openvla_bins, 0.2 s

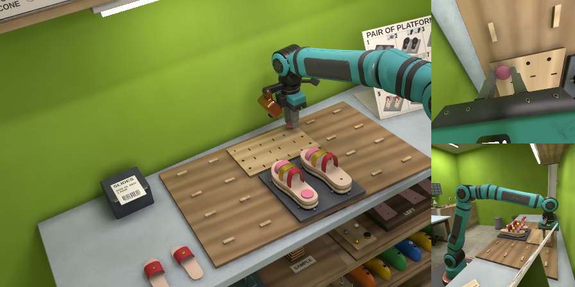R 252 -73 1543, 13 80 58, 44 48 -76, 32. Camera 1746, -13 -80 -58

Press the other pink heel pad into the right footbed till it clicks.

133 129 100 124 104 111 51
